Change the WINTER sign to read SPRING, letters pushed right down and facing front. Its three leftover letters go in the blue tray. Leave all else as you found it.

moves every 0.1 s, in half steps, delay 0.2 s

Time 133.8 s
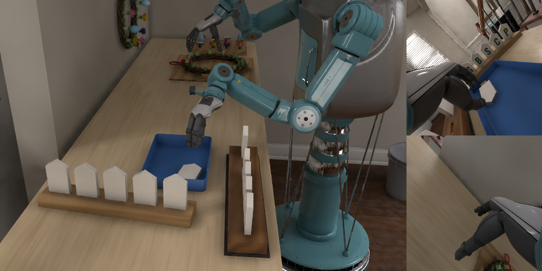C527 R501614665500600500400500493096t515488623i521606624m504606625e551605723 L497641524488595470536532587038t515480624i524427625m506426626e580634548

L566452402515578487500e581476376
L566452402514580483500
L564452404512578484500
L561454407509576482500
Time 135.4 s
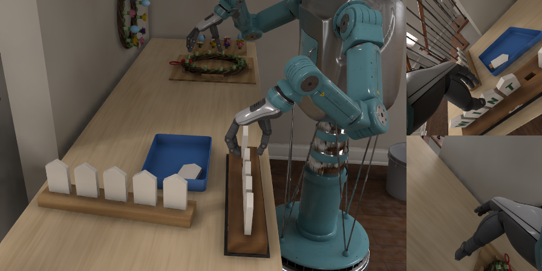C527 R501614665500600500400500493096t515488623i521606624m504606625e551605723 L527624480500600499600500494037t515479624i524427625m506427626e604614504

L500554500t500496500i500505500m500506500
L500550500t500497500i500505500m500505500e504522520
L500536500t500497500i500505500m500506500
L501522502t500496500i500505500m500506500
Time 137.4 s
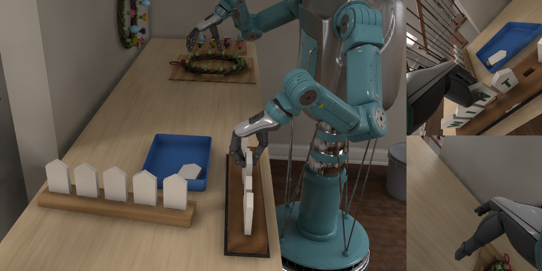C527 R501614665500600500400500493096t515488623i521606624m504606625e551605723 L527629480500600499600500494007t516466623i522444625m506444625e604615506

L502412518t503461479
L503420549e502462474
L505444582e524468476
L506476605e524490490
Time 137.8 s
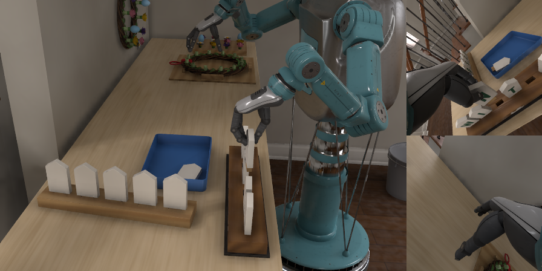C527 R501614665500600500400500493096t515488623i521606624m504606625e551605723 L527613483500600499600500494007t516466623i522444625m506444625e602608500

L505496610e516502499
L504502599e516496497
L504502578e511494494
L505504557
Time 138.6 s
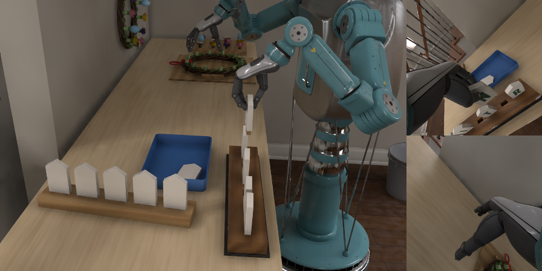C527 R501614665500600500400500493096t515488623i521606624m504606625e551605723 L529608514500600499600500494007t516466623i522444625m506444625e606605498

hold
L500516500501504502500
L500536500499506504500
L500562500499508504500
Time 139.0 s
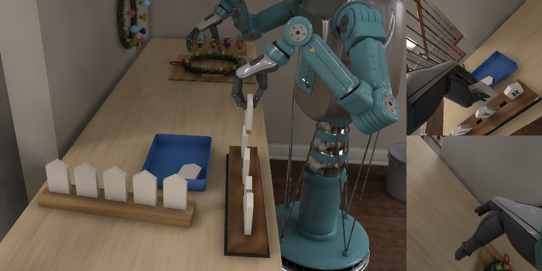C527 R501614665500600500400500493096t515488623i521606624m504606625e551605723 L529609514500600500600500493007t516466623i522444625m506444625e607606499

L499580498499506503500t502461479
L499588498499504503500
L500582500
L500560500
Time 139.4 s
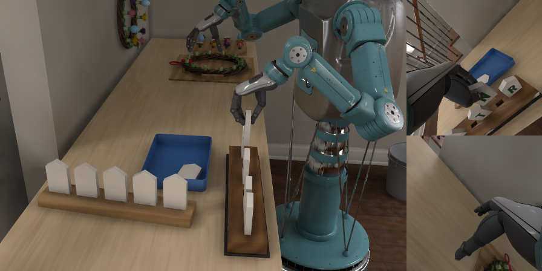C527 R501614665500600500400500493096t515488623i521606624m504606625e551605723 L529624514497600499599502489007t516466623i522444625m506444625e614615505

L500540500
L500528500
L500522500
L501512502
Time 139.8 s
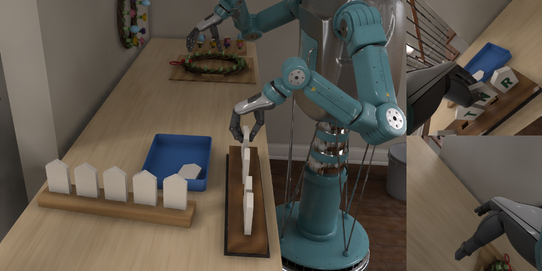C527 R501614665500600500400500493096t515488623i521606624m504606625e551605723 L529634514497600499599503489007t516466623i522444625m506444625e618619509

L501504502
L500500500
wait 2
L500508500
L500516500
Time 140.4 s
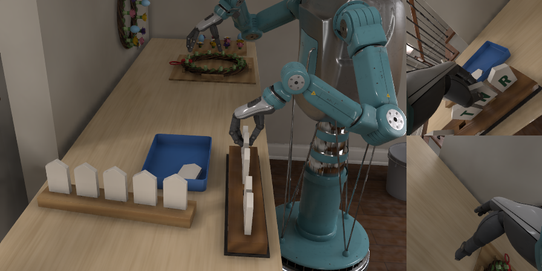C527 R501614665500600500400500493096t515488623i521606624m504606625e551605723 L529636514497600499599503489007t516466623i522444625m506444625e618620510

L500522500
L500520500
L500520500
L502524499
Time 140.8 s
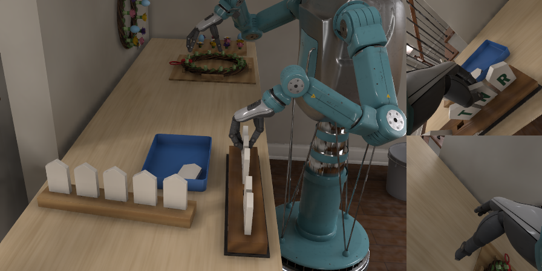C527 R501614665500600500400500493096t515488623i521606624m504606625e551605723 L529639514497600499599503489007t516466623i522444625m506444625e619621511

L502526499t502461480
Lt505461478
hold
hold
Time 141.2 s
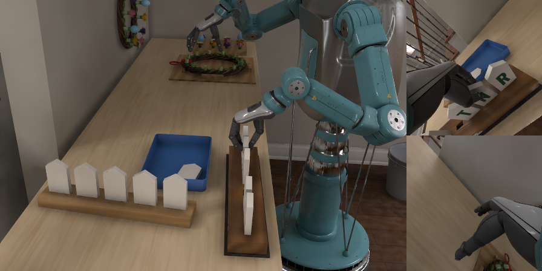C527 R502614665500600500400500493096t515488623i521606624m504606625e551605723 L529639514496600498599504489007t516466623i522444625m506444625e620621511

L500516500t502478492i499511496m499511495
L500508500t499500500i500501500m500501500
L500504500t500501500i500499500m500499500
L503502501t500501500i500498500m500498500
Lt500500499i499498500m500498500
L500498500t500501500i499497500m500498500
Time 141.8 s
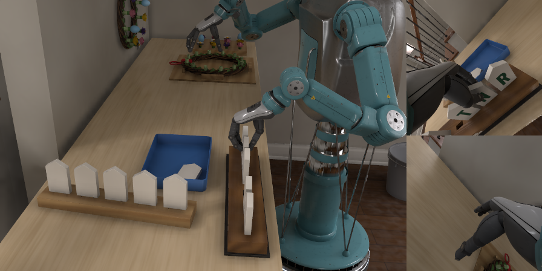C527 R501614665500600500400500493096t515488623i521606624m504606625e551605723 L529639514497600499599503489011t516469624i522443626m506443625e619621511

L500494500t500507500i500491500m500490500
L500488500t500512501i501486500m500485500
L500474500t500509501i502489500m500488500
L499460498
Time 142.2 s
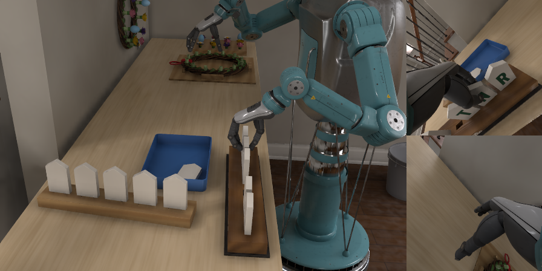C527 R501614665500600500400500493096t515488623i521606624m504606625e551605723 L529639514497600499599503489022t516473624i522436626m506436625e619621511

L498444486499498498500
L497438471501496497500e473474475
L497454444501496497500
L496476426501494497500
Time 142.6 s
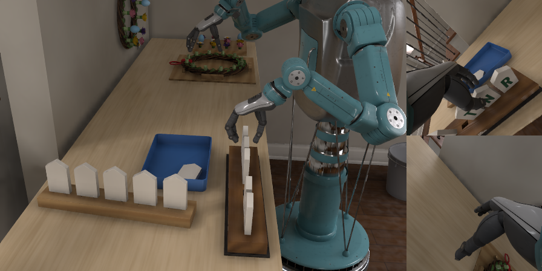C527 R501614665500600500400500493096t515488623i521606624m504606625e551605723 L529629512498600499599502490038t515480625i523427626m506427625e615616506

L497490430501494497500
L497494451501496497500
L499498475
L500500492
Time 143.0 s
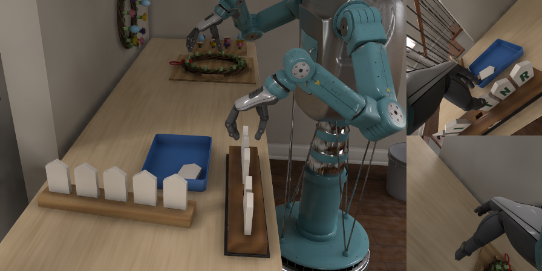C527 R501614665500600500400500493096t515488623i521606624m504606625e551605723 L528624499499600500600501493038t515480625i523427626m506427625e613612503

hold
hold
L500500500
L500508500t500493500i500506500m500505500
L500522500500498500500t500488500i500512500m500511500
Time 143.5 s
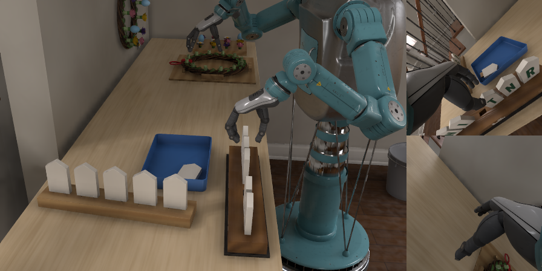C527 R501614665500600500400500493096t515488623i521606624m504606625e551605723 L528624497500600500600500494038t515480625i523427626m506427625e613612502

L500536500t500487500i500513500m500512500
L500544500t500489500i500506500m500511500
L500542500t500496500i500505500m500505500
L500536500i500502500m500500499
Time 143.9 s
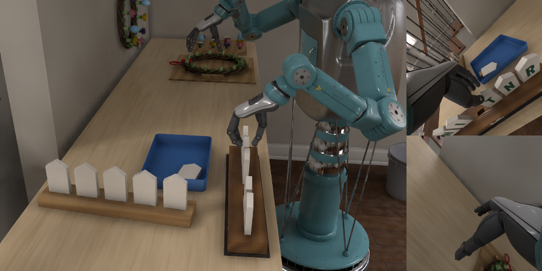C527 R501614665500600500400500493096t515488623i521606624m504606625e551605723 L528629497500600500600500495015t516468625i524439626m506438625e615614505

L500526500t501489496i499507498m500504498
L500514500t502478491i498511496m499509496
L500506500t502476490i498512495m499511496
Lt502476490i498514495m499511495
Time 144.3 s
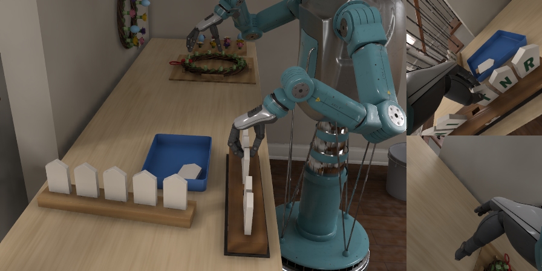C527 R501614665500600500400500493096t515488623i521606624m504606625e551605723 L528635497500600500600500495010t516466624i524441626m507441625e616616506

Lt503475490m499512495
hold
Lt503476490i497513495m500511495
Lt502478491i497512495m500509496
Lt502480492i498511495
L500502500t502481493i498510496m499508497
L500490500
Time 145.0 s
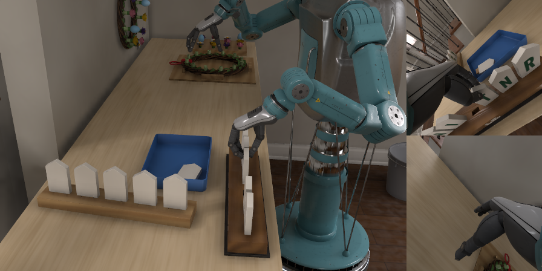C527 R502614665500600500400500493096t515488623i521606624m504606625e551605723 L528636497499600500600501495008t515465624i524442625m507442625e616616506

L500474500t502480492i498511496m499508496
L500458500m499509496
L499456503500498500500
L485458507500488506500t502479492
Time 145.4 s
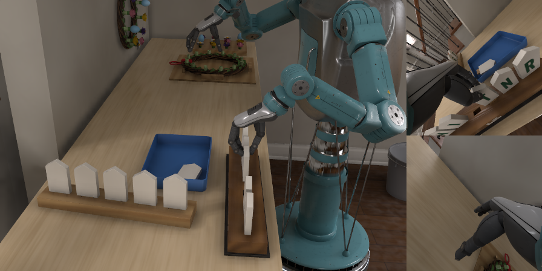C527 R501614665500600500400500493096t515488623i521606624m504606625e551605723 L528631497500600500600500495008t515465624i524442625m506442625e615615505

L466468513499474517500t502478492i498512496
L443488524496456528500
L423508535495442537500e467562556
L411516543488434542500t503479492e459562563
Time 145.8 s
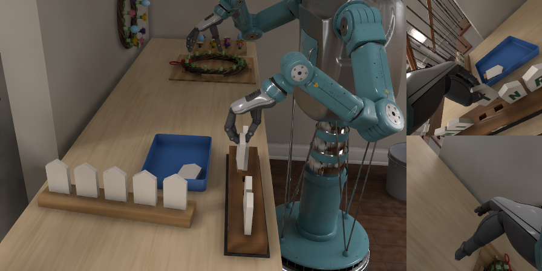C527 R501614665500600500400500493096t515488623i521606624m504606625e551605723 L521625499490599498599511512008t515465624i525442626m506441625e612616506

L407518546483432541500t502481493i497510496m500508496e447544552
L407516546477434541500t502482493e430526545
L407518544474434538500t502482494e409524556
L407518544470434532500e389526587
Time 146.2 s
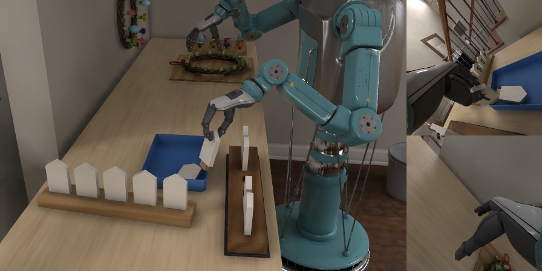C527 R502614665500600500400500493096t515488623i521606624m504606625e551605723 L502628507468592477576539552009t515465624i524442626m507442625e601626517

L407518546467436529500t503481493e377520614
L414516546465442523500e380500617
L427514540469452516500
L439514532474458510500
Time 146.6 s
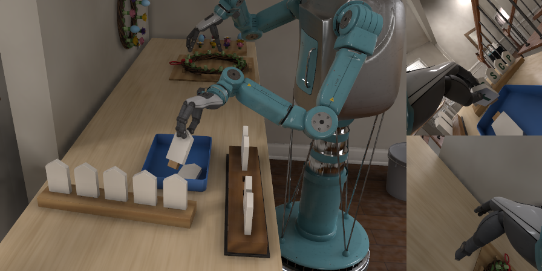C527 R501614665500600500400500493096t515488623i521606624m504606625e551605723 L483632515468576444537565567009t516466624i523442625m507442625e577629538

L455520523480470509500
L473528513487482504500t502480493i498511496
L489526504494492502500
hold
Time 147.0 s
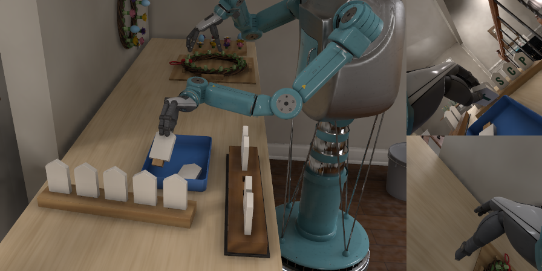C527 R501614665500600500400500493096t515488623i521606624m504606625e551605723 L474635519479565427518576562009t516465624i523442625m507442625e560622553

hold
L500502500
L500502500
hold
L500506500t501487496i499507498m499505498
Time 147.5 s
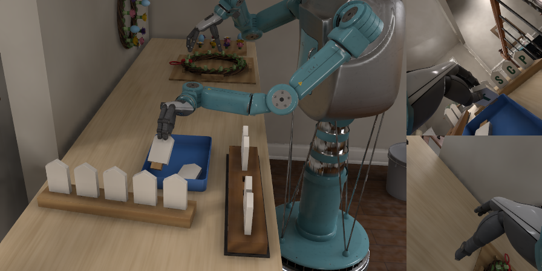C527 R501614665500600500400500493096t515488623i521606624m504606625e551605723 L473637519479564426517577562009t516465624i523442626m507442625e559621554

L500528500t500497499i500502499m500501499
L500546500t500501500i500499500m500499500
L500546500t500501500i500499500m500499500
L500536500t500501500i500498500m500498500
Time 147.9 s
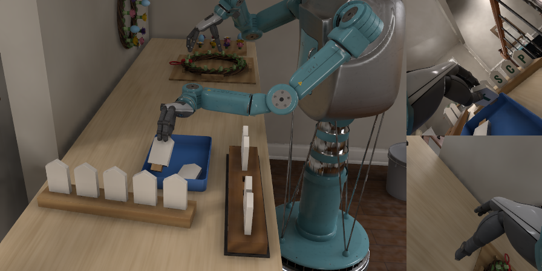C527 R501614665500600500400500493096t515488623i521606624m504606625e551605723 L473640519479564426517576562011t515467624i524441626m506441625e559621555

L500526500t500502500i500498500m500498500
L500518500504500499500t500507500i500493500m500493500
L501514502511500496500t500511500i500488500m500488500
L501514502519500494500t500510500i500489500
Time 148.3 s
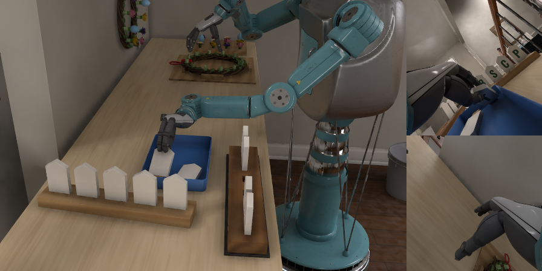C527 R501614665500600500400500493096t515488623i521606624m504606625e551605723 L473647519479564426517576562016t515469625i523439626m506438625e558621557

L501516504527500492500
L502514506531500492500t500502500
L504512511531500492500
L505508517529500491500
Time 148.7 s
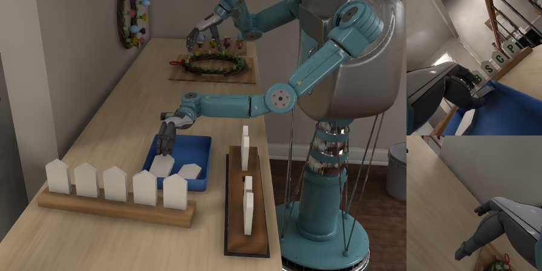C527 R501614665500600500400500493096t515488623i521606624m504606625e551605723 L474651520483576437520565573038t515480625i524427626m507427625e559621556

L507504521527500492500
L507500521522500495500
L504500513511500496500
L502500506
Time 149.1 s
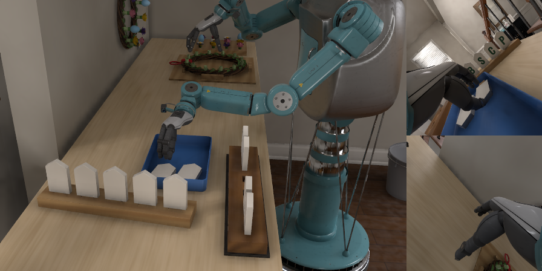C527 R501614665500600500400500493096t515488623i521606624m504606625e551605723 L475653524487588454524548584038t515480625i524426626m507427625e560622557

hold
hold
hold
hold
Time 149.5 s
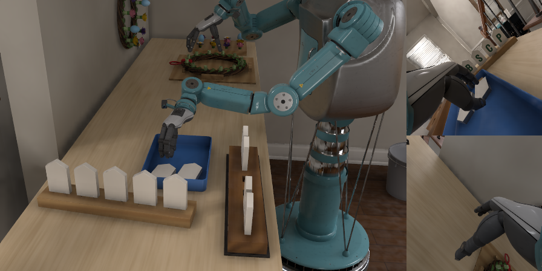C527 R501614665500600500400500493096t515488623i521606624m504606625e551605723 L475653526488589456524545586038t515480625i524426626m507427625e560622557

L500482500506500500500
L502462499512502498500
L511442501517508495500
L526436502520516491500
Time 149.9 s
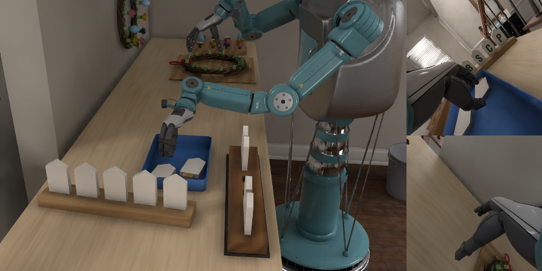C527 R501614665500600500400500493096t515488623i521606624m504606625e551605723 L475650526488590459524543587038t515480625i524426626m507427625e560622557

L551444501520534491500e549532455
L573456500517550493500e576542430
L591464503514564491500e594540418
L600462506515572487500
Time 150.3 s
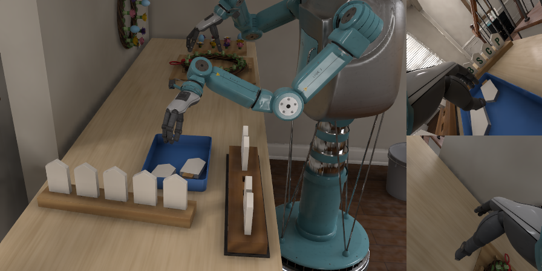C527 R501614665500600500400500493096t515488623i521606624m504606625e551605723 L483639527487596474542529586038t515480625i524426626m507427625e569628548

L607458506514576485500
L607456506512576484500e584496413
L605460507509576482500e572482415
L600462506509574481500
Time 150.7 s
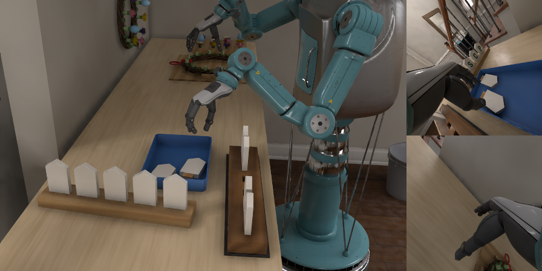C527 R501614665500600500400500493096t515488623i521606624m504606625e551605723 L503631529486598490581517556038t515480625i524426626m506427625e588631531

L590466507507568481500e549470434
L577470505503558484500e547458429
L556488503502540487500e547458437
L532510501501524491500e540474462
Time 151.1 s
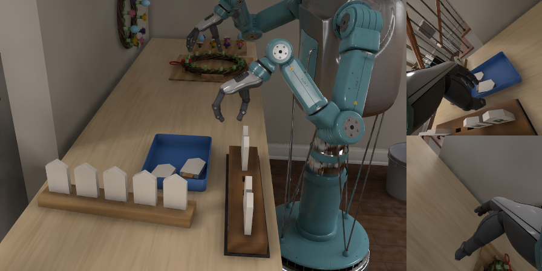C527 R501614665500600500400500493096t515488623i521606624m504606625e551605723 L523623530495600499599505510038t515480625i524426626m506427625e600625517

L513518500
hold
L500502500502500499500
hold
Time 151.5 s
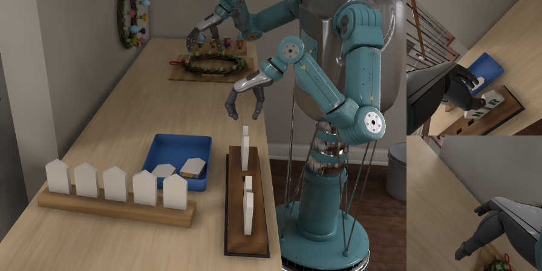C527 R501614665500600500400500493096t515488623i521606624m504606625e551605723 L530624531500600499600500494038t515480625i524426626m506427625e606622512

hold
L500518500t500495500i500505500m500503501
L500536500t500494500i500506500m500504501
L500550500t500494500i500506500m500505500
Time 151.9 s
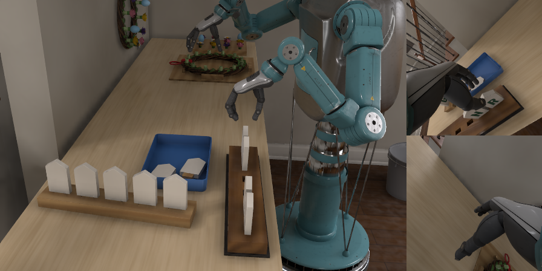C527 R501614665500600500400500493096t515488623i521606624m504606625e551605723 L530624531500600500600500494038t515480625i524427626m506427625e607623513

L500554500t500495500i500507500m500506500
L500548500t500495500i500506500m500506500
L500536500t500495500i500507500m500506500
L500522500t500495500i500507500m500506500
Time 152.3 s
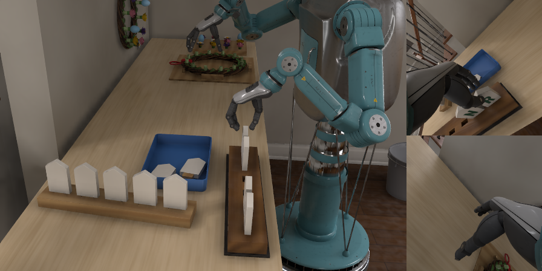C527 R501614665500600500400500493096t515488623i521606624m504606625e551605723 L530635531500600500600500494023t515472625i524435626m506434626e613626516

L500512500t500495500i500507500m500506500
L500504500t500495500i500507500m500506500
Lt500500499i500502499m500506499
Lt500490497i499507497m500504498
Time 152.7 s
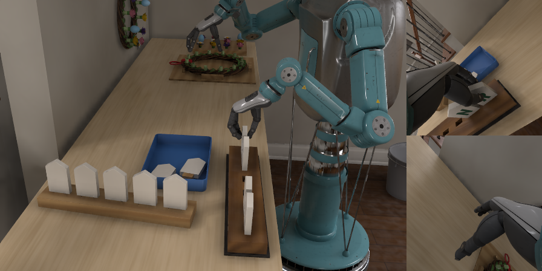C527 R501614665500600500400500493096t515488623i521606624m504606625e551605723 L530639531500600500600500494011t515468625i524442627m506441626e615627517

Lt503473489i497514494m499510494
Lt505459480i495520491m498516490
Lt506456476i494523489m498519489
hold
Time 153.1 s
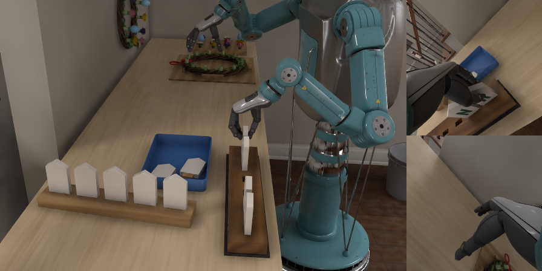C527 R501614665500600500400500493096t515488623i521606624m504606625e551605723 L530639531500600500600500494008t515467624i525444626m506443625e615627517

L500492500
L500476500
L500464500
L500458500
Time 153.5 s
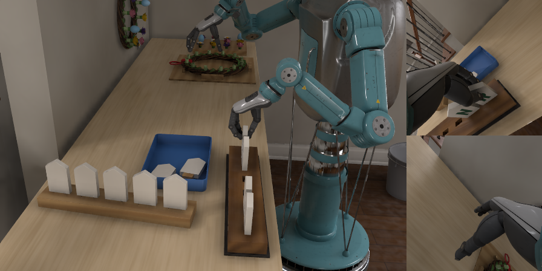C527 R501614665500600500400500493096t515488623i521606624m504606625e551605723 L530638531500600500600500494007t516466624i526444626m507444625e614626517

L500452500
L500444500
L499428498e461462462
L499410496e463428436
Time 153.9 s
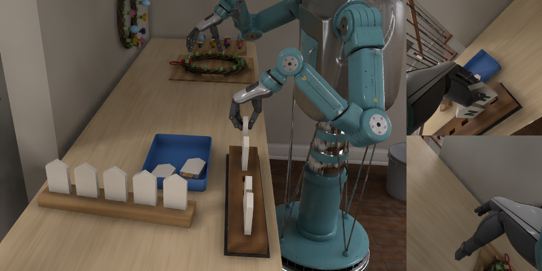C527 R501614665500600500400500493096t515488623i521606624m504606625e551605723 L530629531500600500600500494007t515466624i526445626m507444625e608623513

L498412473t506457476i492524488e486404421
L497428438e509412434
L495452405
L493478385
